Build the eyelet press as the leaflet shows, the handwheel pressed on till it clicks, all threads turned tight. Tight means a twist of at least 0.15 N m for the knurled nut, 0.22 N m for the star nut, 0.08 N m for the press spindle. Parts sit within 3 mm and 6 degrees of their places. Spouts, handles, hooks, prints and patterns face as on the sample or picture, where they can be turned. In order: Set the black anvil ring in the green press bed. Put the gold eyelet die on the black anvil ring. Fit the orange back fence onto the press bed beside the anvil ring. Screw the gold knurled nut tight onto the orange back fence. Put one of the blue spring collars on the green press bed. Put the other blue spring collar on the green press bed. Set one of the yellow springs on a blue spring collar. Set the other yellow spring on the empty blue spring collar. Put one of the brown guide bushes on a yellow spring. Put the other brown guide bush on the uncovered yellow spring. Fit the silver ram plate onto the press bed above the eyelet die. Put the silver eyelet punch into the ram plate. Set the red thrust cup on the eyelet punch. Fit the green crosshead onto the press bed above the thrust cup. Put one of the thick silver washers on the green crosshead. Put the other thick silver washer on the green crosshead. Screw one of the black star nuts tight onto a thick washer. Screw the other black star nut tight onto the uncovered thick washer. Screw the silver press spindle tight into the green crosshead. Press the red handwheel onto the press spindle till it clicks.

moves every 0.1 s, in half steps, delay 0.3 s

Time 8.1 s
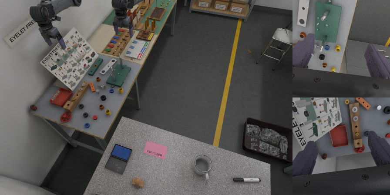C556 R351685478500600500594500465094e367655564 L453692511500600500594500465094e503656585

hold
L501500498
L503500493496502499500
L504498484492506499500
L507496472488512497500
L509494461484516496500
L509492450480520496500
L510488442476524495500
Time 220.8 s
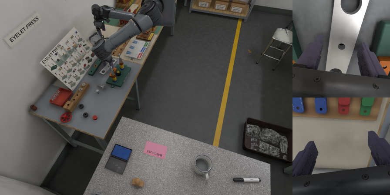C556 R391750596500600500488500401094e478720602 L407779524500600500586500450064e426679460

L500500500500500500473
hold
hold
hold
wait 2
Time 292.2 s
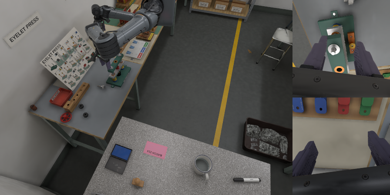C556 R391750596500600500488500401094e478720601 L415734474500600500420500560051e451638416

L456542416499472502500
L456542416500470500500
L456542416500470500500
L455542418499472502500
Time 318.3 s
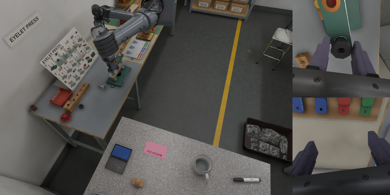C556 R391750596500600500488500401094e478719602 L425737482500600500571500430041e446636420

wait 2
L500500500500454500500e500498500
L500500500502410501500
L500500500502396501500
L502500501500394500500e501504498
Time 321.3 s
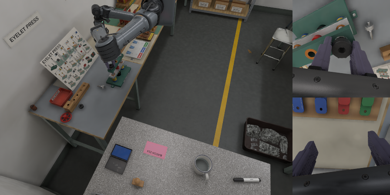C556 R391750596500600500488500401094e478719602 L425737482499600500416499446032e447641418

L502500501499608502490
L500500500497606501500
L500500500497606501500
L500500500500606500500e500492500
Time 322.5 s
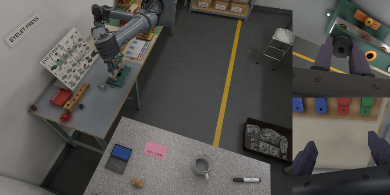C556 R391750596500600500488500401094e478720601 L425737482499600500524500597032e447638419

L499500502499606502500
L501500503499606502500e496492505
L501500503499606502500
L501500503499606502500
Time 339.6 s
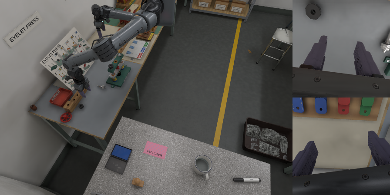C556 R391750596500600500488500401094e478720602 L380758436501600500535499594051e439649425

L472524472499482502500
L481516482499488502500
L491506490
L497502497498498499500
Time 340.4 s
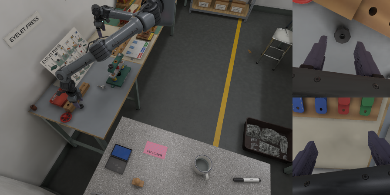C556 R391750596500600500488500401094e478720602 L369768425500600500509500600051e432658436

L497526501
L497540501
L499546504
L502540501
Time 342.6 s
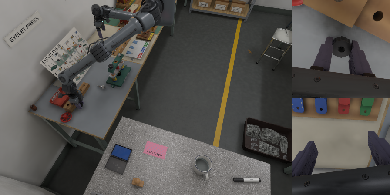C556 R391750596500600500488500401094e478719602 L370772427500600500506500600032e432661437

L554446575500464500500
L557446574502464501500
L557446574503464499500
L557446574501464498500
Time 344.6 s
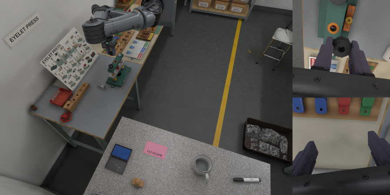C556 R391750596500600500488500401094e478719602 L430724506500600500404500527031e430628438

L519536523501488498500e480524535
L508532507
L501518503
hold
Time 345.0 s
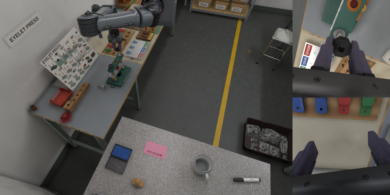C556 R391750596500600500488500401094e478720602 L437729515500600500400500510031e422631450

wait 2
L498502499
L498506499
L501510498
L503510499
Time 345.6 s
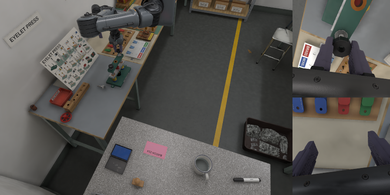C556 R391750596500600500488500401094e478719602 L437731516500600500400500510031e421633451

L500510500
L500510500
L500508500
L499508502
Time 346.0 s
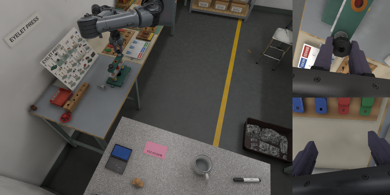C556 R391750596500600500488500401094e478719602 L437733516500600500400500510031e421635451

L499510502
L499510502
L499508502
hold
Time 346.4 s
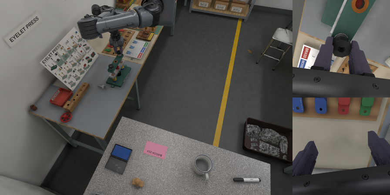C556 R391750596500600500488500401094e478719602 L437735516500600500400500510031e421636451

L497506501
hold
L499500502500500500500
L499500502500498500500
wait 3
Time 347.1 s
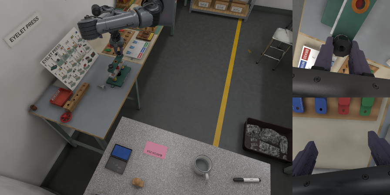C556 R391750596500600500488500401094e478719602 L437736516501600500401501511030e421637451

hold
L497500501502540501500
L497500501502584501500
L497500501502600501500e500490504
L497500501502602501500
L497500503502604501500
L497500503502604501500
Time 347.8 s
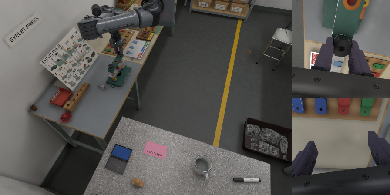C556 R391750596500600500488500401094e478719602 L437736515500600500413500549030e421636451

L494500504502604501500e500490506
L494500504502604501504
L494502504502602501500
L493502506502602501500e499488508
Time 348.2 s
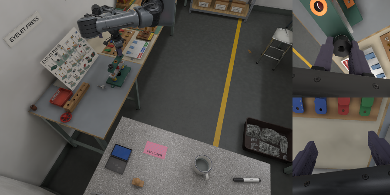C556 R391750596500600500488500401094e478719602 L438736515500600500472500596030e421634452

L495502507502604501500
L495502507502604501500
L494502509502602501500
L496502509502602501500e498490510
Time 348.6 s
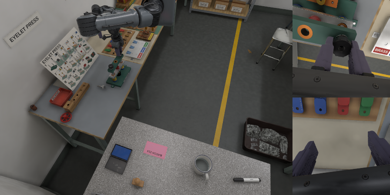C556 R391750596500600500488500401094e478719602 L438736515500600500548500588030e420632453

L496502509502604501500e498486510
L496502509502604501500
L498502510500604500500
L498502510501602498500
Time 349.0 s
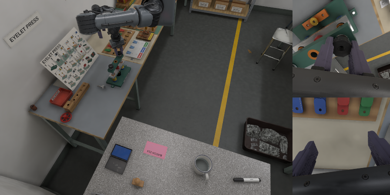C556 R391750596500600500488500401094e478719602 L437736514500600500596500529030e420629454

L500502511503604499500e499488508
L500502511503604499500
L501502509503604499500e501512498
L501502509503598499511e501516492
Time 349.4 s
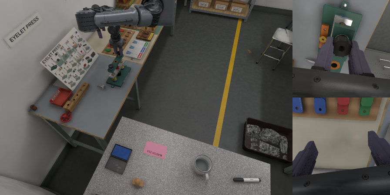C556 R391750596500600500488500401094e478719602 L437736515500600499588500453030e420627456

L503502508501572498500e499510497
L503502508501534498500
L503502508503476499500
L502502507503426499500
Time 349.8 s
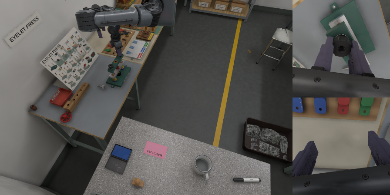C556 R391750596500600500488500401094e478719602 L437736515499600499534500406030e420629455

L500502500501404498500e501510496
L499500497500400500500
L501500498500400500500
L501500496500400500500
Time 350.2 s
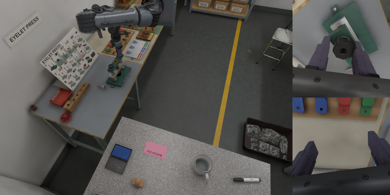C556 R391750596500600500488500401094e478719602 L437736516500600500559500420041e420631454

L501500496500400500500e501506496
L500500500500398500500
L499500502500400500500
L500500500500400500500e501510498
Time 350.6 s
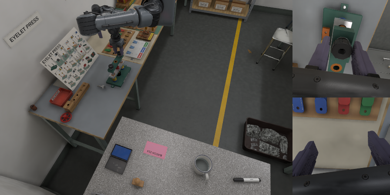C556 R391750596500600500488500401094e478720602 L437736515500600500599500483041e421633453

L501500498500400500500
L500500500500400500500e500504494
L500500500500400500500
L500500500500400500500
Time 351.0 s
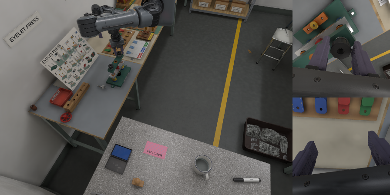C556 R391750596500600500488500401094e478720602 L437736515500600500582500557041e421635452

L500500500500398500500
L500500500500398500500e501506498
L500500500500400500500
L500500500500400500500
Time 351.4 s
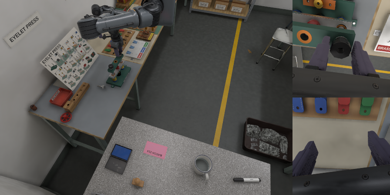C556 R391750596500600500488500401094e478719602 L437736515500600500520500598041e421637451

L500500500500400500500e501506498
L500500500500400500500
L500500500500400500500
Re501500498 L500500500500400500500e500506500
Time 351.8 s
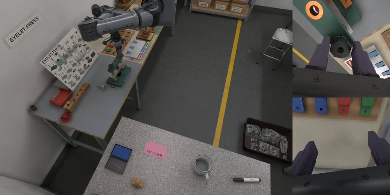C556 R391750596500600500488500401094e478719602 L437736515500600500445500584041e421638450

L500500500500400500500
L500500500500404500484e498484506
L500502500500430500500
L500500500500460500500e499490504
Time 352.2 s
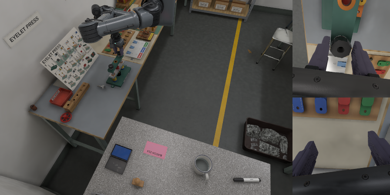C556 R391750596500600500488500401094e478719601 L437736515500600500403500523041e422640449

L500500500501482498500
hold
hold
hold
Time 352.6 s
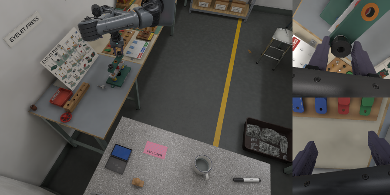C556 R391750596500600500488500401094e478719601 L437737515500600500403500477032e421637450

L500500500500500500492
hold
hold
L500500500500544500500
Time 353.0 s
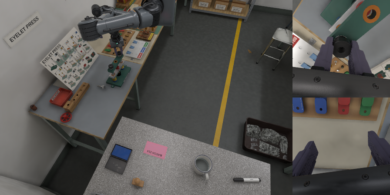C556 R391750596500600500488500401094e478719601 L437737515500600500403500477030e421638450

L500500500500586500500
L500500500500598500500e498488506
L499500502500600500500
L497500501499602502500
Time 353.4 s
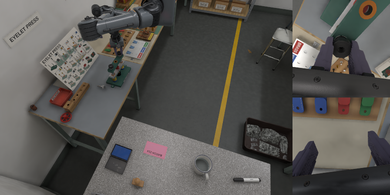C556 R391750596500600500488500401094e478719601 L437737515500600500400500509030e421637450

L497500501500600500500e499492504
L497500501500600500500
L497500501499600502500e497490507
L497500501502602501500
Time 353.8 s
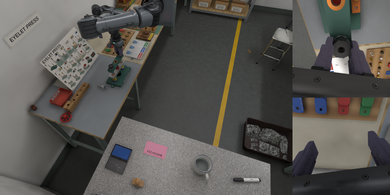C556 R391750596500600500488500401094e478719601 L437737515501600500434500576030e421635451

L497500501502602501500e500486504
L497500503500600500500
L497500503500600500500
L497500503502600501500
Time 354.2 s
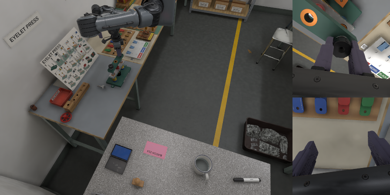C556 R391750596500600500488500401094e478719601 L437737515500600500506500600030e421633453

L497500503502600501500e500490504
L499500504502602501500
L499500504502602501500
L499500504502600501500e500488504
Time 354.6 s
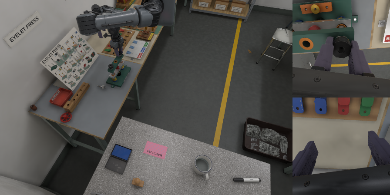C556 R391750596500600500488500401094e478719601 L437737515500600499573500568030e420631454

L499500504502600501500
L499500504501600498500
L499500504501600498500
L500500504501600498500e500512494
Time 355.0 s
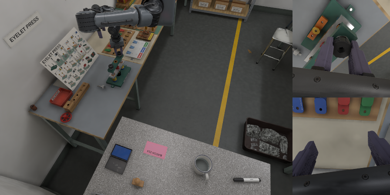C556 R391750596500600500488500401094e478719601 L437737515500600500600500498030e420629455

L500500504501602498500
L500500504501602498500
L500500504501596498511
L501500503500570500500
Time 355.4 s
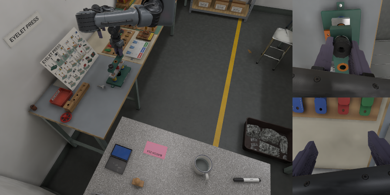C556 R391750596500600500488500401094e478720601 L437737515500600500570500429030e420630454

L501500503500532500500
L501500503501474498500
L501500503501424498500e500502500
L500500500500402500500
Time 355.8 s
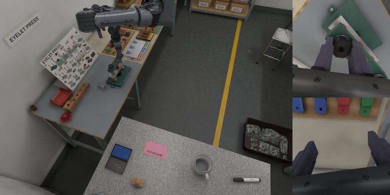C556 R391750596500600500488500401094e478719601 L437737515499600500526500403030e420629455

L500500500500400500500
L501500498500400500500
L501500498500400500500
L500500500500400500500e501508498
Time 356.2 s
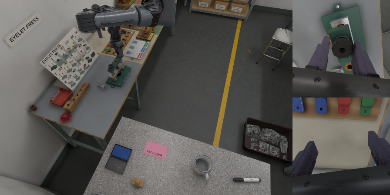C556 R391750596500600500488500401094e478719601 L437737515500600500580500440041e420630454

L500500500500400500500
L498500499500400500500
L500500500500400500500e500506494
L500500500500398500500
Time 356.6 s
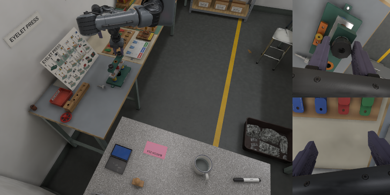C556 R391750596500600500488500401094e478719601 L437737515500600500599500512041e421633453

L500500500500398500500
L500500500500400500500e501506498
L500500500500400500500
L500500500500400500500
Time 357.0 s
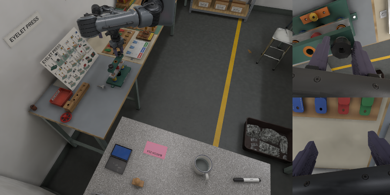C556 R391750596500600500488500401094e478719601 L437737515500600500563500578041e421635451

L500500500500400500500
L500500500500400500500e501508498
L500500500500400500500
L500500500500400500500e500504500
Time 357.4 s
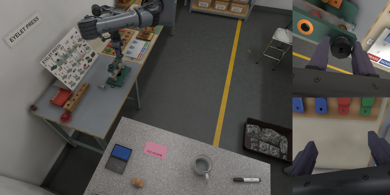C556 R391750596500600500488500401094e478719601 L437737515500600500491500600041e421637450

L502500501500400500500
L500500500500400500500
L500500500500400500500
Re500502500 L500500500500398500500e501504498
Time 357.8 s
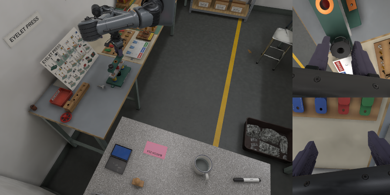C556 R391750596500600500488500401094e478719601 L437737515500600500424499565041e421638450

L500500500501404498484
L500500500501432498500
L500500500500460500500
L500500500500482500500
